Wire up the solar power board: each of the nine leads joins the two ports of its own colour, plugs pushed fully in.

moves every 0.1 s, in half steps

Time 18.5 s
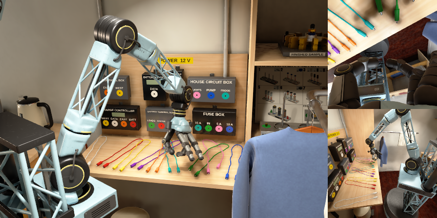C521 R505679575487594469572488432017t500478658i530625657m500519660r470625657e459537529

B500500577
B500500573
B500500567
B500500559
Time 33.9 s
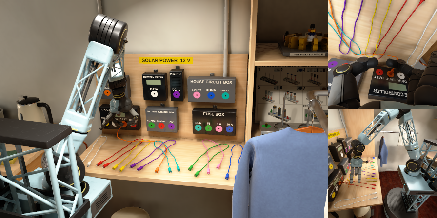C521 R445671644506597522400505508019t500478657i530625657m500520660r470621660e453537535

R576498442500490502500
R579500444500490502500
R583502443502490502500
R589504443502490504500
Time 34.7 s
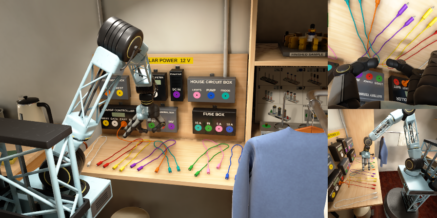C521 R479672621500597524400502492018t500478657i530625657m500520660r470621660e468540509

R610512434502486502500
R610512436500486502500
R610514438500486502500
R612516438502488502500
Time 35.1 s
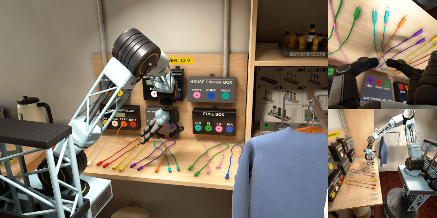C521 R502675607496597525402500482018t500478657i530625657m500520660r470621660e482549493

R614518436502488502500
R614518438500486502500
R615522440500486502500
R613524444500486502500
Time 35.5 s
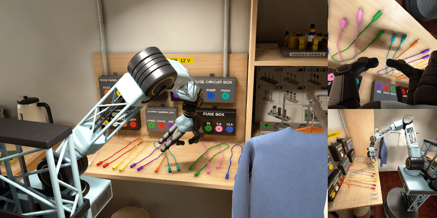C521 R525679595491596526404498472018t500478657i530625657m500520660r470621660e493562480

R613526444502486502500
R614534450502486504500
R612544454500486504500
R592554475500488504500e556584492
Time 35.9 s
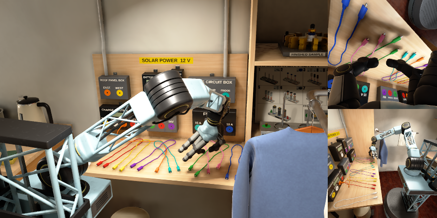C521 R547685584485595526407496463018t500478657i530625657m500520660r470621660e504577472

R564562497500490502500
R534556515
R510536519500498500500
R495516515
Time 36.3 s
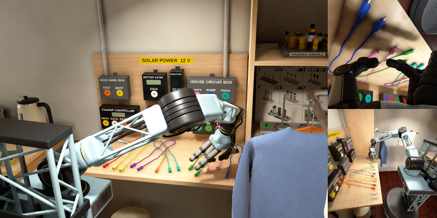C521 R556696585482595525409494458018t500478657i530625657m500520660r470621660e512589474

R495508507
hold
R498502504
R498500502
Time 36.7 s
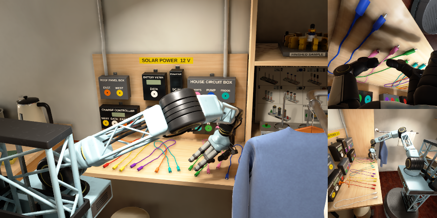C521 R555697586482595526409494458018t500478657i530625657m500520660r470621660e513590475

hold
hold
R506502497494500497500t500499500m500501500
R513508493483498494500t500496500m500504500
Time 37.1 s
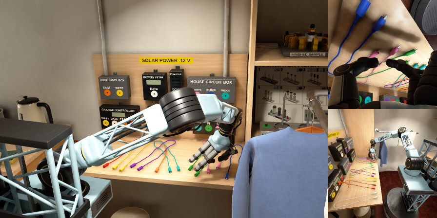C521 R556698585483596523409494458018t500478657i530625657m500520660r470621660e513589476

R523514486467496489500
R532522477454496487500
R542526474444494484500
R545528471442494482500
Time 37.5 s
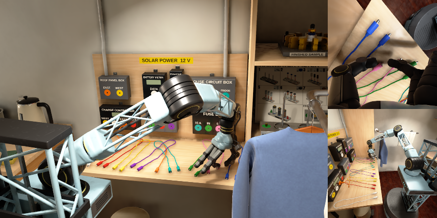C521 R562702581490599497410490457025t500475658i530625657m500523660r470621660e513585493

R538528476450494483500e505504608
R526528481462494486500e506514578
R513530489477496490500
R506530497
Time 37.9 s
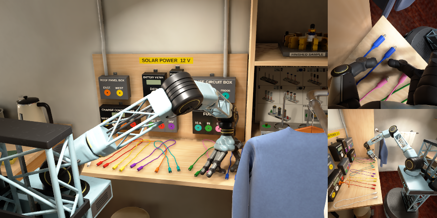C521 R568708576500595470411486457026t500475658i530625657m500524660r470621660e514587510

R500520500
Rt500503501m500498500r500504497
R498506498498500500500t500505501m500495500
hold
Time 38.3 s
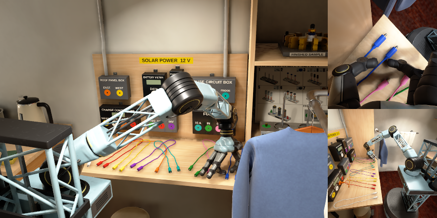C521 R568709576501595470410487457020t500478657i530625657m500521660r470624658e514587511

R498506498m500495500
Rt500502501m500495500
R500504496t500502501m500495500
Rm500495500
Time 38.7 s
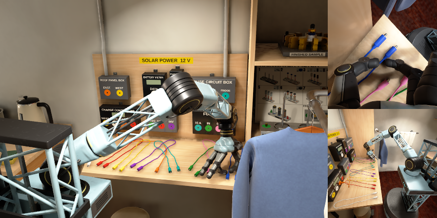C521 R568709576501595470410487457011t500481657i530625657m500515660r470625657e514588511

Rt500502501m500495500
Rt500503501m500495500
Rm500495500
Rt500503501m500495500
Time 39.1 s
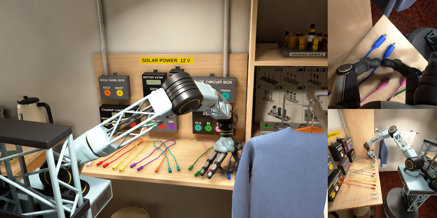C521 R568709576501595470410487457003t500484657i530625657m500510660r470625657e514588511

Rt500503501m500495500
Rt500503501m500495500
Rt500504501m500494500
R498506500
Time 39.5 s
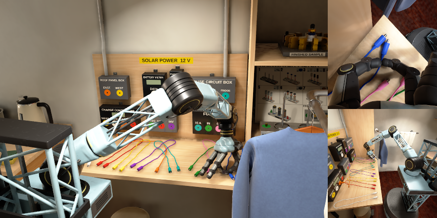C521 R568709576501595470410487458000t500486658i530625657m500507662r470625657e514588511

Rt500501501m500498499
Rt500507496i500497503m500486491r500497503
Rt500514491i500494505m500475481r500493506
Rt500520486i500493506m500467472
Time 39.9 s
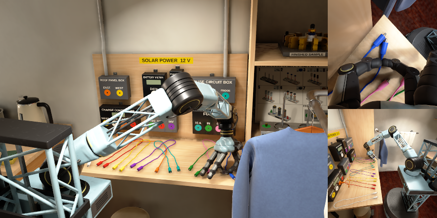C521 R569709576501595470410487458000t500487657i530621660m500507661r470621660e514588511

Ri500492506r500492506
Ri500492506r500492506
Ri500492506m500468473r500492506
Ri500492505r500492505
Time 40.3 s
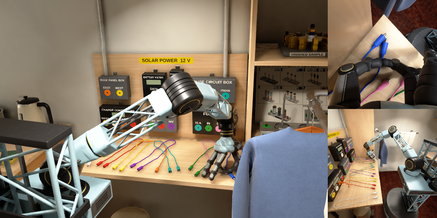C521 R568709576501595469410487458000t500487657i530612667m500506661r470612667e514588511

Ri500492505r500492505
R496498500i500492505r500492505
R492486505i500492505r500492505
R487470509i500492504r500492505
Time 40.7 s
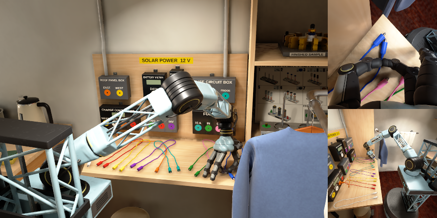C521 R568707577500595469411486457000t500487657i530603673m500506661r470603673e514587511

R485456514t500518488m500469475
R483450514t500515491i500494503m500473480r500495502
R483450514500502500500t500512493i500492504m500478485r500495502e486476497
R476456521500512500500t500510495i500493503m500482488
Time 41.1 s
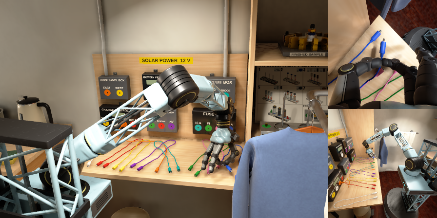C521 R564698580500595470410487458000t500487658i530594677m500506662r470596676e511582512

R467468530500528500500i500497501r500496501
R456480541500546500500t500510494
R449490547500562500500t500512493i500502499m500478485
R443498550500572500500t500514491i500502499m500476482r500501500
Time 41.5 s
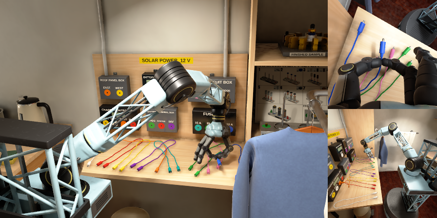C521 R555694588491595472401488491000t500487658i530593677m500506662r470593677e509579517

R441502554500574500500t500516490m500473479e497502528
R441500554500574500500t500518488m500470476e496500522
R441500554500574500500t500520486m500468473
R441500552500576500500t500521485m500467471
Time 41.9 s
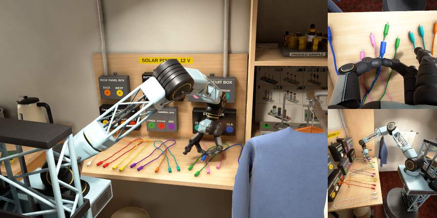C521 R543694599478595480410488542000t500488658i530594677m500506662r470594677e507578522

R439500552500574500500
R445504548500568500500m500466471
R450512543500556502500
R461522534500538502500
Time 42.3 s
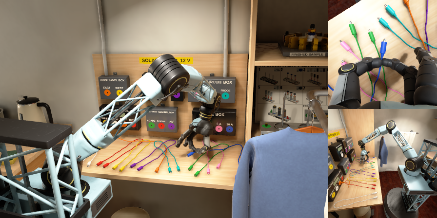C521 R532696609471595490437489577000t500488658i530594677m500506662r470594677e504575526

R474534523502520500500
R480540518502508500500e511518509
R482544516
R485542514t500519486m500468473
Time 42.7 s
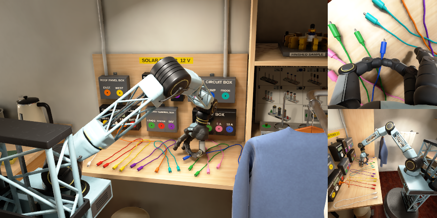C521 R528704613471595493441488580000t500488658i530594677m500506662r470594677e505577529

R487536511t500516489i500497501m500472478r500497501
R491524507t500514491i500500499m500475481r500500499
Rt500505495i500514493m500490490r500511494
R498510500t500495498i500523488m500507496r500524486
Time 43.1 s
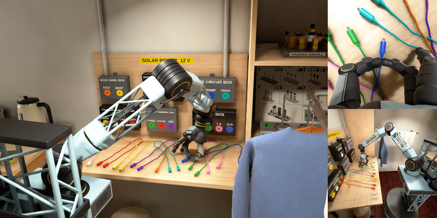C521 R527708614471595494442487580000t500487658i530600674m500507662r470600673e506580530

Rt500491500i500522487m500513498r500526484
Rt500490501i500516489m500514499r500520486
Ri500512491m500510501r500511491
Ri500509493m500504500r500504496
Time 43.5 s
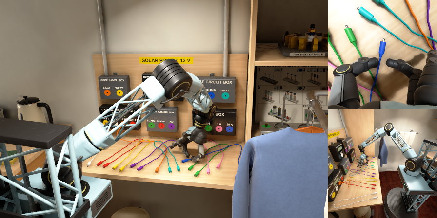C521 R526709614471595493441488580018t500478658i530622660m500520660r470624658e506580531

R502500498t500499500
Rm500499500
hold
hold
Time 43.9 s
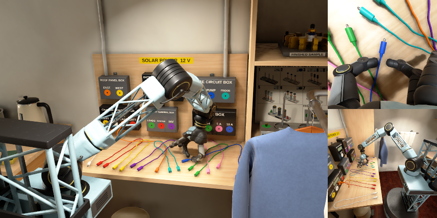C521 R527709614471595493441488580018t500478658i530624657m500520660r470625657e506580531

R498486500
R500470500
R500446500500504498500
R502430500502512496500
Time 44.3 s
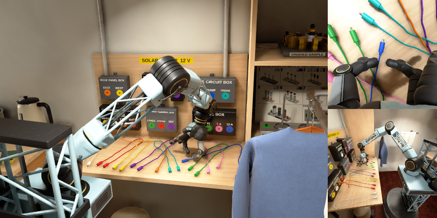C521 R527701614472596493442489581018t500478658i530624657m500519660r470625657e504577530

R502420504505534491500
R505424506507556487500e448428467
R507440505505570485500e443428476
R509458505503574486500e440434488
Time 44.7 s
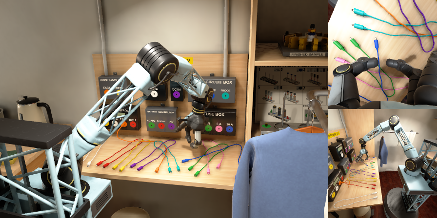C521 R528688615480598506477489597018t500478658i530624657m500519660r470625657e494563524

R509472505501574486500e440442502
R509478505499574486500
R507480505497574488500
R508484503497576488500
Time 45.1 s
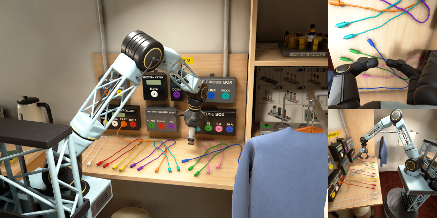C521 R530683616494599512528490596018t500478658i530624657m500519660r470625657e482552527

R508488501495576490500
R508490503493574491500
R506494503491574491500
R504496504491574491500
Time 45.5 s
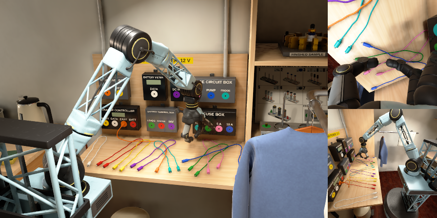C521 R532682617505600507572491569018t500478658i530624657m500519660r470625657e471547535

R502496504489574493500e465496548
R504498504489574495500
R506502503489574495500
R504502504487574495500
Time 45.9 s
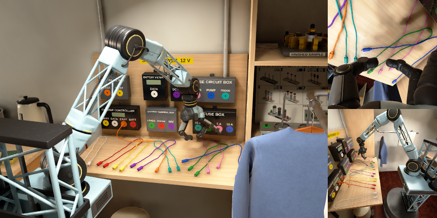C521 R533681617510599497597491525018t500478658i530624657m500519660r470625657e465547545

R502504504488574497500
R502506502488574501500
R500508500488574503500
R500510498486574503500e510530541
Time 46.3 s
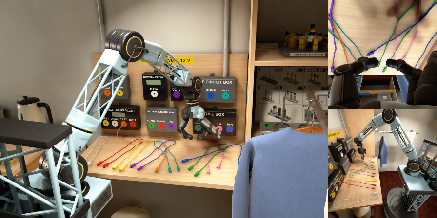C521 R533682617504599485596493474018t500478658i530624657m500519660r470625657e464551555

R496514498486574503500
R494518497489574507500
R489522495489574509500
R483532490489572511500
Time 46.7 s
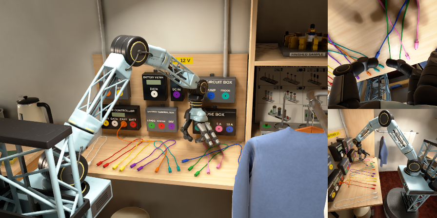C521 R531686616489597479570493429018t500478658i530624657m500519660r470625657e467558562

R470546483489562513500
R464552478491548513500
R468546481495526509500
R476530486
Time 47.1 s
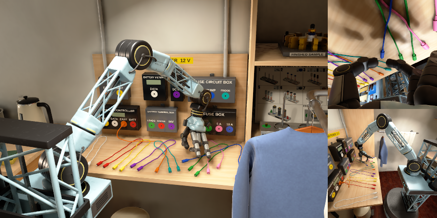C521 R525696613476595479548493413018t500478658i530624657m500519660r470625657e470562566

R487514491
R493508495500500500500
hold
hold
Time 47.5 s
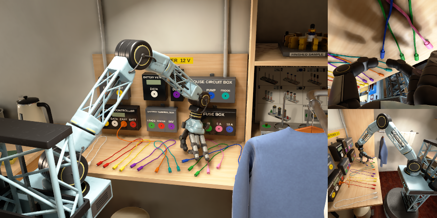C521 R523697612476595479548493413018t500478658i530624657m500519660r470625657e470562566

hold
hold
R498500500
hold
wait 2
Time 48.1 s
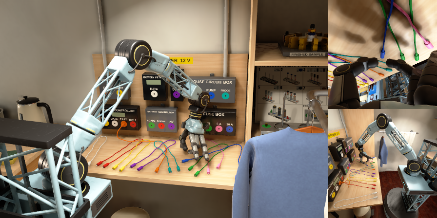C521 R523697612476595479548493413018t500478658i530624657m500519660r470625657e470562566

R504508500504500496500
R506516499507498491500e499490490
R508530499510496483500e493488491
R510540499512496479500
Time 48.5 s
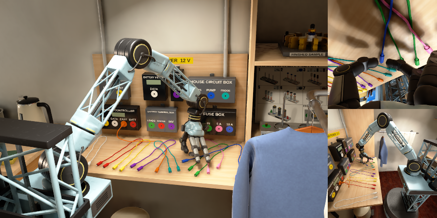C521 R525702612484597484549494413018t500478658i530624657m500519660r470625657e469561564

R506542499510496483500
R504536500507498487500
R502530498
R498524498
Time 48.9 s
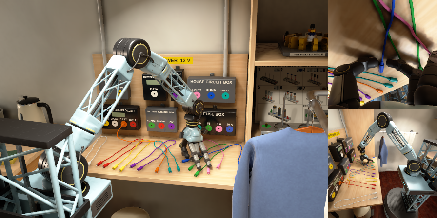C521 R526709612491599487550493413018t500478658i530625657m500519660r470625657e468561565

R498514498
Ri500502498
R502506498t500503501i500499500m500497500
Rt500504501i500499500m500495500
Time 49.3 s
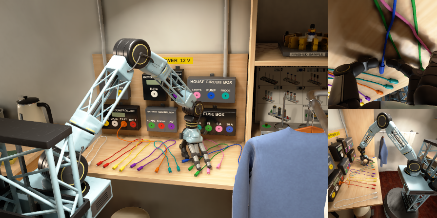C521 R525709612491599488550494414015t500479657i530625656m500518660r470625657e468561566

Ri500499501
R500504498t500503501m500495500
Rt500503501m500495500
Rm500495500
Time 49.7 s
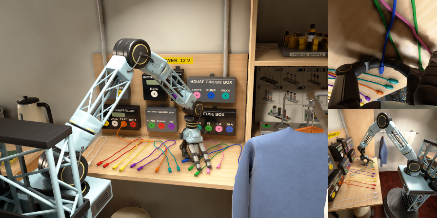C521 R525709612492599488550494413006t500483657i530626656m500512660r470625657e468561566

Rt500503501m500495500
Rt500503501m500495500
Rt500503501m500500501
Rt500506497i500497502m500489493r500497503
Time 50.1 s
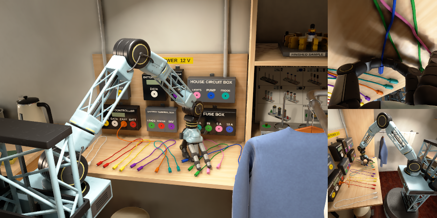C521 R525709612492599488550493414001t500485657i530625656m500510661r470625657e468561566

Rt500513492i500494505m500477484r500494505
Rt500519487i500493506m500469475r500493506
R500498500t500518488i500492506m500470477r500492506
R500488500t500516490i500492506m500473480r500492506
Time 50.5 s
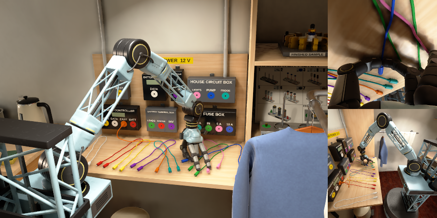C521 R526709612492599487550493414000t500487656i530620661m500507659r470617663e468561566

R500474502t500515491i500492506m500476483r500492506
R502460502t500513493i500492506m500479486r500492505
R502456502t500511494i500492505m500482489r500492505
R504458502t500508496i500492505m500486492r500492505
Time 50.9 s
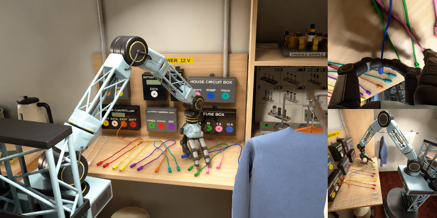C521 R526702612491599488550493413000t500486658i530610668m500507660r470608669e466558564

R504470500t500506497i500492505m500489495r500492505
R502486500t500505497i500494504m500491495
Rt500506497m500490495r500498501
Rt500507496m500489494r500501499
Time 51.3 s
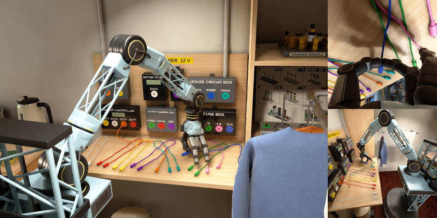C521 R526699612491599488550493413000t500486658i530604672m500507660r470602673e465557563

Rm500488493
R500498500500498500500t500508495r500501500
R504490500500492500500t500509495i500498501m500487492r500499501
R508478497502484500500i500497501m500486492r500497501
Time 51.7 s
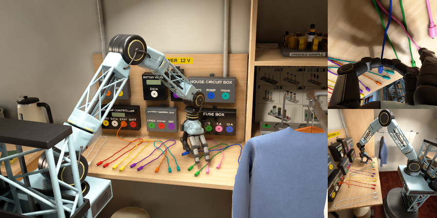C521 R527698612492599487553493415000t500486658i530602672m500507660r470603673e465556562

R514462495502470502500t500510494i500496502m500486491r500497502
R518452494502456502500m500485490r500497501
R522452496502444502500t500511494m500484490e507484467
R524458496502438502500i500501500m500483489r500500499
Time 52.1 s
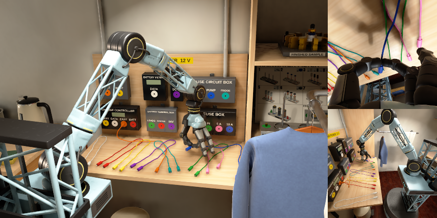C521 R530689611495599487577495436000t500486658i530599674m500507660r470599674e465553557

R525466493502436504500t500511493i500503499r500503499
R525474493500436504500t500512493i500504498m500482488r500504498
R525480493500436502500t500512492i500504498m500481487r500504498
R525482493500436502500t500513492i500503498r500503498
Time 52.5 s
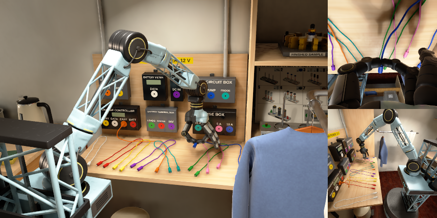C521 R536684609500599486597497476000t500486658i530604672m500507660r470603672e467552552

R524484496502434502500m500480487
R526488495500436502500m500479486
R526490495500436502500t500514491m500478485
R526492495500436502500
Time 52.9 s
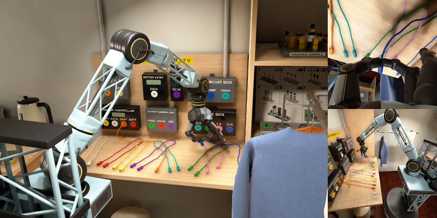C521 R541681609504599487598499522000t500486658i530605671m500507661r470605671e469551548

R526492495500436502500t500515490i500499500m500477484r500499501e519498470
R526494495500436502500i500499501
R526496495500436502500t500516490i500498501m500476483r500498501
R526496495500434500500t500516489m500475482r500498501
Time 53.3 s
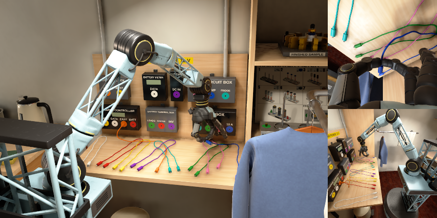C521 R546680608508599489578500562000t500487658i530603672m500507661r470603672e473551543

R524496498500434500500t500517489i500498501r500498501
R526498495500436500500i500498501m500474481r500498501
R526500497498436502500t500517488m500473480
R524500498498436502500t500518488i500498501r500498501
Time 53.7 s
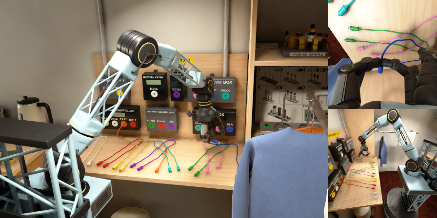C521 R552680607512599493543501590000t500487658i530601673m500507661r470601673e477552538

R524500500500434500500i500498501m500472479r500498501e527510467
R526500499500436500500t500519487i500498501m500471478r500498501e529510465
R528500499500436500500i500498501r500498501
R528500501500436500500t500519486i500498501m500470476r500498501
